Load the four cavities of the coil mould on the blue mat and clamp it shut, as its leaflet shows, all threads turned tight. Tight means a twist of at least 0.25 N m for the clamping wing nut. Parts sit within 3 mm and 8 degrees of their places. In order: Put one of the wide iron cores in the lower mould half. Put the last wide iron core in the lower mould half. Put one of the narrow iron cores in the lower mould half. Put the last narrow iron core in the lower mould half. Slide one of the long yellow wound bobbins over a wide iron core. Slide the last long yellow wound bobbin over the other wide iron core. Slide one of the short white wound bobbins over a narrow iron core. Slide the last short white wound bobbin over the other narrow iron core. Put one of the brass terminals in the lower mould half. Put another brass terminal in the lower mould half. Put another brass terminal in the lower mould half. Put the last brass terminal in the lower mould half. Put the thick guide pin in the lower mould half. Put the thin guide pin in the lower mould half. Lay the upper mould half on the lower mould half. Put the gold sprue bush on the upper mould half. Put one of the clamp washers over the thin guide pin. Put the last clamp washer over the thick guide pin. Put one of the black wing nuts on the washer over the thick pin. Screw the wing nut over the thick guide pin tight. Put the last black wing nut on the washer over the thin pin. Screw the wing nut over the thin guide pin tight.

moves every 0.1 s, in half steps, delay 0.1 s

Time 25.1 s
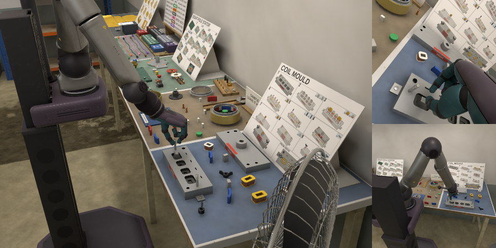C527 R486652524502600500596498527002t515534623i516560624m506543572r490540564l479539558e416526522

R501486540494516502500m500500501r500500502l500500501e468496494
R499490540496514501500t500499500e477498495
R498490543496514501500e504484530
R497494547497516503500e540468577
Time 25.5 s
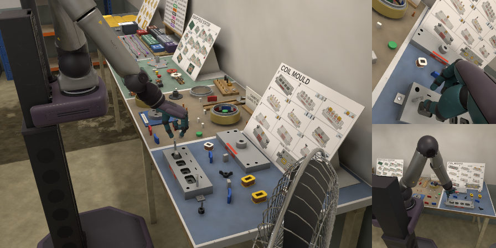C527 R486649531501600496598499517010t515529625i515564626m506543574r490540566l478539559e412524525

R501496551494518502500e565460613
R503498552492520501500e566464623
R503496552492520501500e555472616
R503496550492520501500e542480608
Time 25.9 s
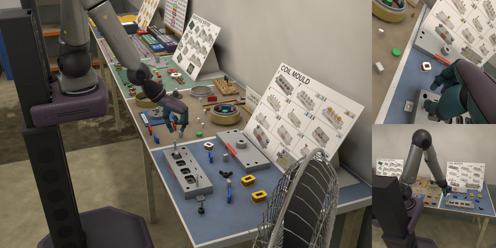C527 R486649539499600493600501508010t515529625i515564626m506543574r490540566l478539559e422518543

R503496552492520501500e533486601
R503500556492522501500e529490602
R502500561491524499500e526494605
R501502563491524499500e523498609
